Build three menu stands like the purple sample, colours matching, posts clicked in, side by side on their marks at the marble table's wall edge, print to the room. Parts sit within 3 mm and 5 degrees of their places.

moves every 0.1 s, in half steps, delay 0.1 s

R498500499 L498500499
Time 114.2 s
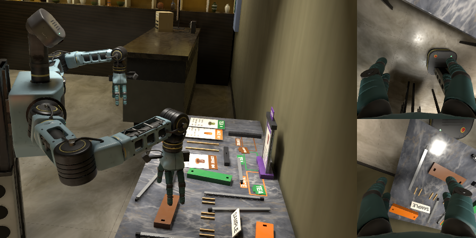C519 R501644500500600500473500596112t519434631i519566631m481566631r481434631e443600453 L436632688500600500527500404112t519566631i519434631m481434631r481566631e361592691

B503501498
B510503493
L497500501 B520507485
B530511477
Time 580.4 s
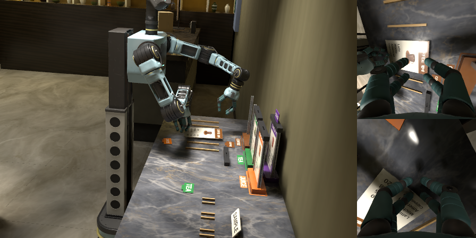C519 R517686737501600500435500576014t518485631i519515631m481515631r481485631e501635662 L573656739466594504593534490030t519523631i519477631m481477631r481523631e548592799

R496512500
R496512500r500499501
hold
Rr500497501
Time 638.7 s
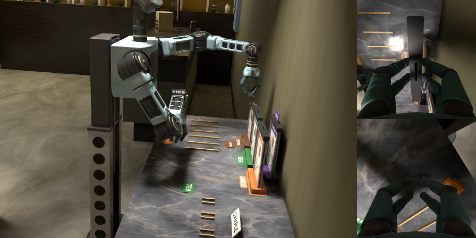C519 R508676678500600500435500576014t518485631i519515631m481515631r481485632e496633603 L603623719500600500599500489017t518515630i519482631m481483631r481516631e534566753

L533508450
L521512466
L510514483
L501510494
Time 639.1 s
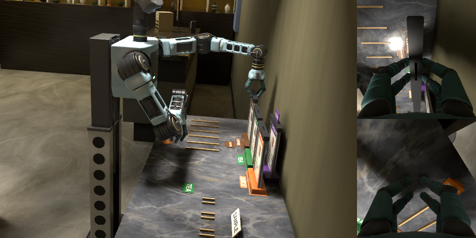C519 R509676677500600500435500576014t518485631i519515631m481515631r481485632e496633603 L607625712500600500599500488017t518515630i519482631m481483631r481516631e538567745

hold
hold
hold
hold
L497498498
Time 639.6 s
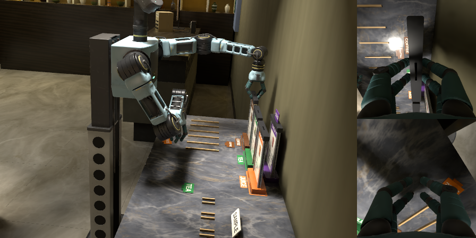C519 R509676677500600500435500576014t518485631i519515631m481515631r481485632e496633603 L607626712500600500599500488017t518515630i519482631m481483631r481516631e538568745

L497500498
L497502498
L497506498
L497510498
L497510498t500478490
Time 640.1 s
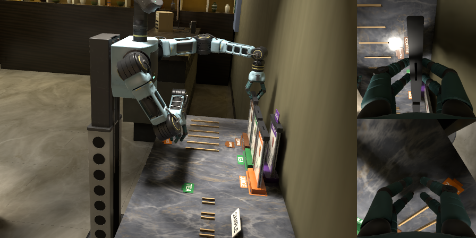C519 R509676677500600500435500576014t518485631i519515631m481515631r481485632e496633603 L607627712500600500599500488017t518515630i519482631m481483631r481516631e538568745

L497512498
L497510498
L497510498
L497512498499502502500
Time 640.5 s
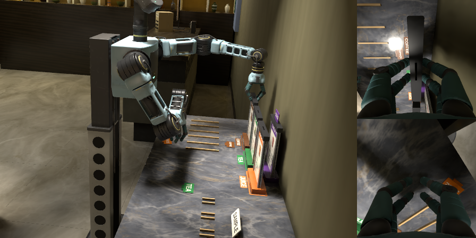C519 R509676677500600500435500576014t518485631i519515631m481515631r481485632e496633603 L607629712500600500599500488017t518516630i519482630m481483631r481516631e538569745

L498510499
hold
L497498498500500500500
hold
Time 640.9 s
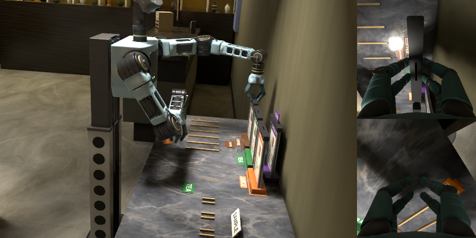C519 R508676677500600500435500576014t518485631i519515631m481515631r481485632e496633603 L607630712500600500599500487017t518516630i519482630m481483631r481516631e538570745

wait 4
Lt500483493i500529484m500529484r500472485
Lt500494498i500511496m500511496r500490496
Lt500501500i500499500m500499500r500501500
Lt500503500i500497500m500497500r500503500
Lt500505500i500495500m500495500r500504500
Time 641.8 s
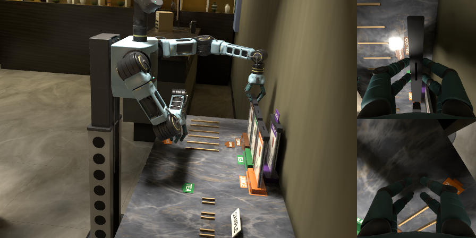C519 R508676677500600500435500576014t518485631i519515631m481515631r481485632e496633603 L607630712500600500599500487021t518518631i519481631m481481631r481518631e538570745

Lt500510500i500491500m500491500r500509500
hold
Lt500505500i500496500m500495500r500506500
Lr500502500
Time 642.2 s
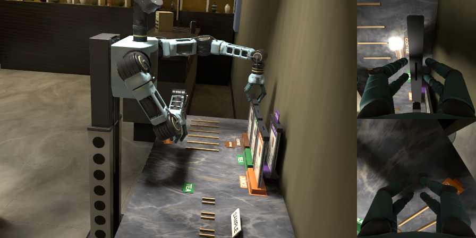C519 R509676677500600500435500576014t518485631i519515631m481515631r481485632e496633603 L607630712500600500599500487038t518527631i519473631m481473631r481526631e538570745

hold
L498496499
L498490499
L497480498
L497470498
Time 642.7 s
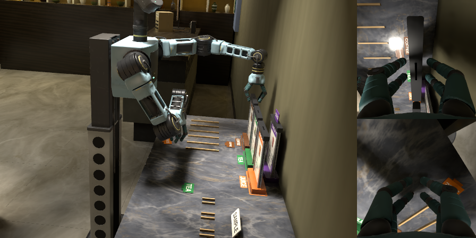C519 R509676677500600500435500576014t518485631i519515631m481515631r481485632e496633603 L607629712500600500599500487039t518527631i519473631m481473631r481527631e538569745

L497462498
L497456498
L497458498
L497468498
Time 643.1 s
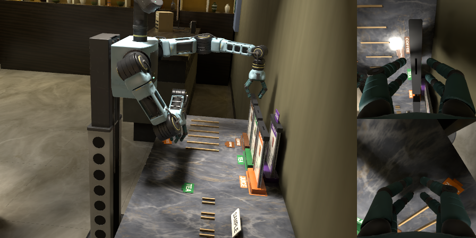C519 R509676677500600500435500576014t518485631i519515631m481515631r481485632e496633603 L607623712500600500599500487039t518527631i519473631m481473631r481527631e538567745

hold
hold
hold
hold
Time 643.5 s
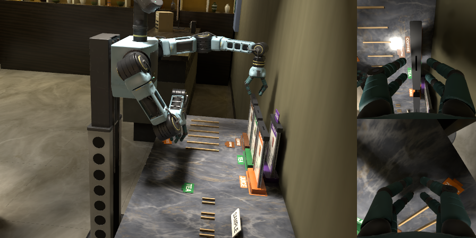C519 R509676677500600500435500576014t518485631i519515631m481515631r481485632e496633603 L607621712500600500599500487039t518527631i519473631m481473631r481527631e538566745

hold
Lt500505502i500495502m500495502r500506502
Lt500518503i500482503m500482503r500518503
Lt500528502i500469502m500469502r500531502
Lt500530499i500467499m500467499r500533499
Lt500523497i500476497m500476497r500524497
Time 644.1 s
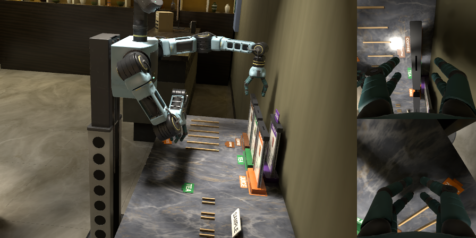C519 R509676677500600500435500576014t518485631i519515631m481515631r481485632e496633603 L607621712500600500599500487090t518553634i519447634m481447634r481553634e538566745

hold
Lm500494498
hold
L497496498500498500500t500494500i500505500m500505500r500495500
L489484499497486496500t500488500i500512500m500512500r500489500
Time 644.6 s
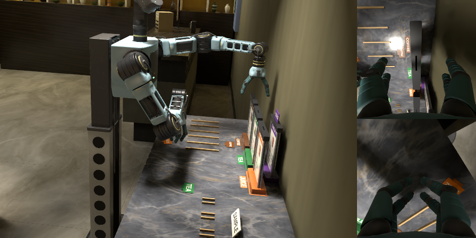C519 R509676677500600500435500576014t518485631i519515631m481515631r481485632e496633603 L607621712500600500599500487112t518566631i519435631m481434631r481565631e538566745

L478470502494470494500t500489500r500489500
L455462507491450492500t500489499i500511499m500511499r500490499
L430466514487434490500t500489499i500511499m500510499r500490499
L409490515486424492500t500489495i500511496m500511497r500490498
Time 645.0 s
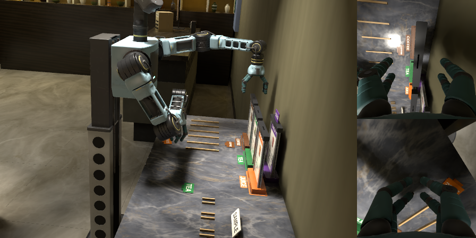C519 R509676677500600500435500576014t518485631i519515631m481515631r481485632e496633603 L604617713503600497600497504087t518551631i519448631m481448631r481553631e533564754

L394520516485420494500t500492496i500509495m500511493r500489493
L392558508485418498500t500495494i500507493m500506495r500494497
L399592500486418501500t500497500i500505500m500504500r500495500
L416622487487418507500t500491499i500514499m500513500r500486500
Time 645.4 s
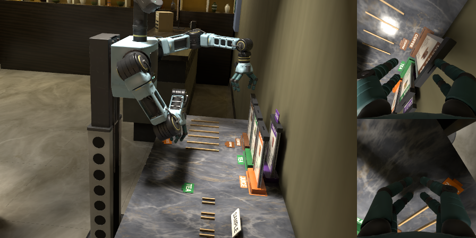C519 R508676677500600500435500576014t518485631i519515631m481515631r481485632e496633603 L589621715510599492589495545065t518541626i519459626m481459626r481542627e523567769

L435644477491420508500t500497500i500504500m500505500r500495500e489540515
L459656468493422512500t500493498i500510497m500511497r500489497e517540486
L477662459498426512500t500491497i500514495m500515495r500485495
L495664456501426514500i500514496r500485496
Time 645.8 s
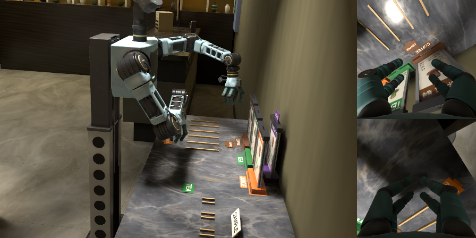C519 R508676677500600500435500576014t518485631i519515631m481515631r481485632e496633603 L580643712509599492562501579050t518534625i519468625m481468626r481532627e523573769

L506660453506428515500t500508499i500489499m500489498r500511497
L509638459508434514500m500483500
L507608467508444511500
L505574480507460508500m500492500r500508500
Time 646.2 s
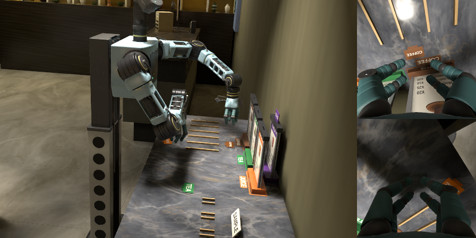C519 R509676677500600500435500576014t518485631i519515631m481515631r481485632e496633603 L580667706503600497528502596057t518538624i519465624m481465624r481535624e531582758

L501546487504472505500r500503500
L499524493503484502500
hold
L498504499502496501500
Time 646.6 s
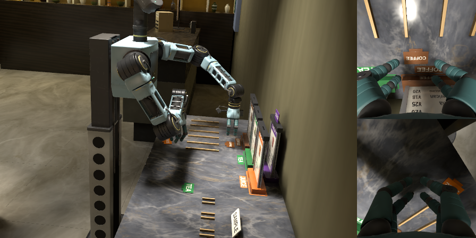C519 R508676677500600500435500576014t518485631i519515631m481515631r481485632e496633603 L581675704500600500513500599064t518540624i519460623m481460624r481540624e533585753

hold
L498500499
hold
hold
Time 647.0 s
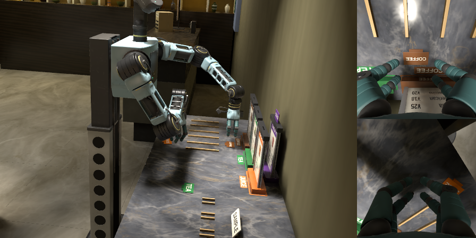C519 R509676677500600500435500576014t518485631i519515631m481515631r481485632e496633603 L581675704500600500511500599064t518540624i519460623m481460624r481540624e533586753

L497524496
L497552496
L497576496501498498500
L497580496
L497564496
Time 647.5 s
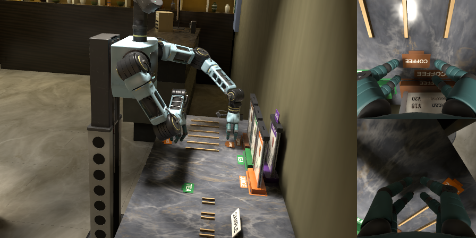C519 R509676677500600500435500576014t518485631i519515631m481515631r481485632e496633603 L581683704500600500511500599064t518540624i519460623m481460624r481540624e534591750

L497544496
L498526499
L498518499t500495495i500506493m500507493r500494493e500506491
L498514499t500493493e504502489
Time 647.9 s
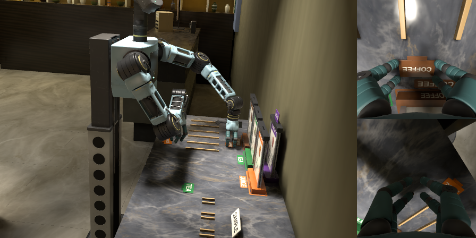C519 R509676677500600500435500576014t518485631i519515631m481515631r481485632e496633603 L581691703500600501510499599064t518540624i519460623m481460623r481540624e534594747

L498512499t500493493i500507493m500507493r500493493e503502490
Lt500498498i500500501m500499500r500500501
L498506499t500498501i500505500m500505500r500496500
L498506499500500500500t500495500i500509499m500509499r500491499
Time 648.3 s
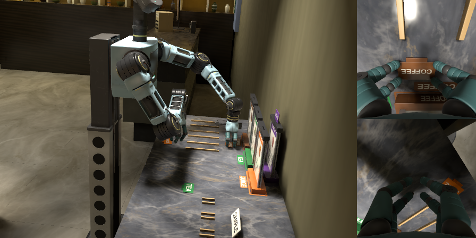C519 R508676677500600500435500576014t518485631i519515631m481515631r481485632e496633603 L581692703500600500510500599057t518537619i519463619m481463619r481537619e535594747

Lt500493500i500512498m500512498r500488498
hold
L498502499
L498494499
L498484499
L498470499
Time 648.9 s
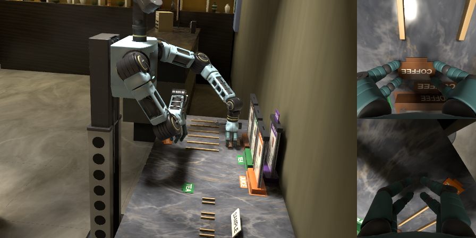C519 R509676677500600500435500576014t518485631i519515631m481515631r481485632e496633603 L581692703500600501511499599057t518537619i519464619m481464619r481537619e535593747

L498458499
L497452498
L497460498
L498474499
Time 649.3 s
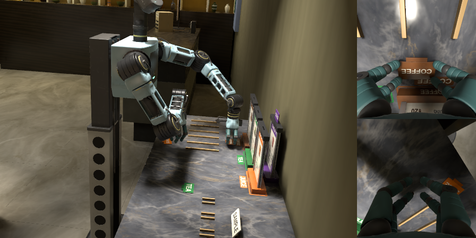C519 R508676677500600500435500576014t518485631i519515631m481515631r481485632e496633603 L581686703501600500511500599057t518537620i519464619m481464619r481537620e534590750

hold
hold
hold
hold
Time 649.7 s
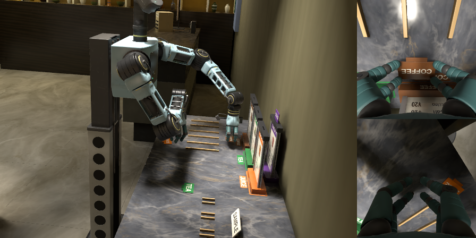C519 R509676677500600500435500576014t518485631i519515631m481515631r481485632e496633603 L581684703500600500511500599057t518537620i519464619m481464619r481537620e534589750

B500506500
B500518500
B500531500
B499542500
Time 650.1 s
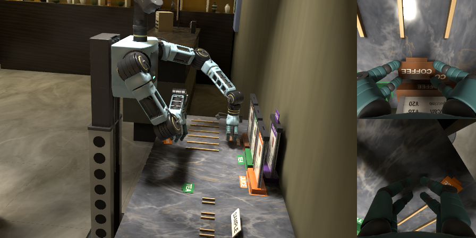C519 R509676682500600501435499576014t518485631i519515631m481515631r481485632e496633609 L581683708500600501511499599057t518537620i519464619m481464619r481537620e535589756

B499550501
B499556501
B499558500
B499557500
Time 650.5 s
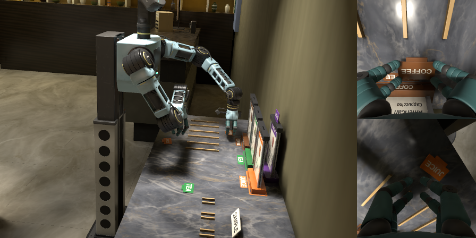C519 R512676706500600500435500576014t518485631i519515631m481515631r481485632e499633631 L584684732500600500510500599057t518537620i519464619m481464619r481537620e537589778

B500553500
B500546501
B500535500
B499523500
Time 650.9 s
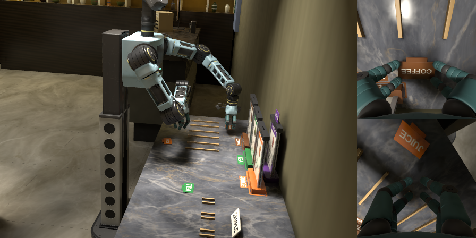C519 R514676726500600500435500576014t518485631i519515631m481515631r481485632e501633650 L586684752500600500510500599057t518537620i519464619m481464619r481537620e539589798

B500511500
hold
hold
hold
